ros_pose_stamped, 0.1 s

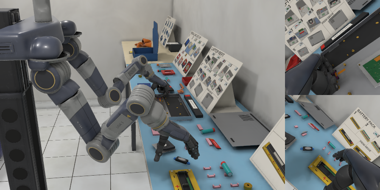R 463 -350 112, 0 0 -100, 98 18 0, 96, tips 15 -12 123, 21 106 124, 4 106 125, -13 107 122, -28 104 102. L 537 393 11, 0 -1 -100, -100 2 0, 2, tips 18 -33 107, 19 -56 108, 6 -44 66, -10 -41 59, -22 -41 54. Base. Camera 282 -1125 620, 9 93 -36, 99 -10 0
right_pose: {position: {x: 0.4628, y: -0.3502, z: 0.1120}, orientation: {x: 0.642, y: 0.767, z: 0.001, w: 0.002}}
right_gripper: {position: 0.0960}
right_thumb: {thumb_x: 0.0150, thumb_y: -0.0120, thumb_z: 0.1231}
right_index: {index_x: 0.0211, index_y: 0.1056, index_z: 0.1242}
right_middle: {middle_x: 0.0040, middle_y: 0.1062, middle_z: 0.1253}
right_ring: {ring_x: -0.0125, ring_y: 0.1067, ring_z: 0.1216}
right_little: {little_x: -0.0281, little_y: 0.1044, little_z: 0.1022}
left_pose: {position: {x: 0.5369, y: 0.3934, z: 0.0114}, orientation: {x: 0.701, y: -0.713, z: 0.002, w: 0.003}}
left_gripper: {position: 0.0023}
left_thumb: {thumb_x: 0.0178, thumb_y: -0.0330, thumb_z: 0.1070}
left_index: {index_x: 0.0188, index_y: -0.0563, index_z: 0.1078}
left_middle: {middle_x: 0.0065, middle_y: -0.0444, middle_z: 0.0660}
left_ring: {ring_x: -0.0099, ring_y: -0.0413, ring_z: 0.0595}
left_little: {little_x: -0.0216, little_y: -0.0407, little_z: 0.0537}
base: {forward: 0.0000, left: 0.0000, turn_left: 0.000}

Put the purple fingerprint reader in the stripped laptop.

right_pose: {position: {x: 0.4629, y: -0.3502, z: 0.1119}, orientation: {x: 0.642, y: 0.767, z: 0.001, w: 0.002}}
left_pose: {position: {x: 0.5369, y: 0.3935, z: 0.0110}, orientation: {x: 0.701, y: -0.713, z: 0.001, w: 0.003}}
left_gripper: {position: 0.0052}
left_thumb: {thumb_x: 0.0179, thumb_y: -0.0319, thumb_z: 0.1071}
left_index: {index_x: 0.0186, index_y: -0.0590, index_z: 0.1080}
left_middle: {middle_x: 0.0065, middle_y: -0.0445, middle_z: 0.0661}
left_ring: {ring_x: -0.0100, ring_y: -0.0410, ring_z: 0.0595}
left_little: {little_x: -0.0210, little_y: -0.0402, little_z: 0.0545}
base: {forward: -0.0001, left: 0.0002, turn_left: 0.000}
